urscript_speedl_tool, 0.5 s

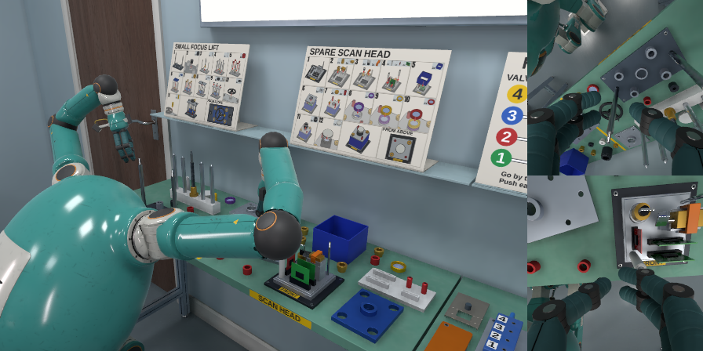R 26 497 944, 0 100 1, 75 0 -66, 7, tips 0 -13 146, 12 12 147, -12 12 147. L -443 387 1261, 25 97 -6, -11 9 99, 30, tips 0 24 146, 12 -23 147, -12 -23 146. Base. Camera 651, 0 34 94, 100 0 0

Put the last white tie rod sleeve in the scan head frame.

speedl(in_tool([0.000, 0.000, 0.000, 0.00, 0.00, 0.00]), a=5) # right
rq_move(240) # right
set_thumb([0.000, 0.000, 0.000]) # right
set_index([0.000, 0.000, 0.000]) # right
set_middle([0.000, 0.000, 0.000]) # right
speedl(in_tool([0.170, 0.085, 0.036, 0.15, 0.47, -0.95]), a=5) # left
rq_move(194) # left
set_thumb([0.000, 0.000, 0.000]) # left
set_index([0.000, 0.000, 0.000]) # left
set_middle([0.000, 0.000, 0.000]) # left
set_base([0.000, 0.000, 0.000])
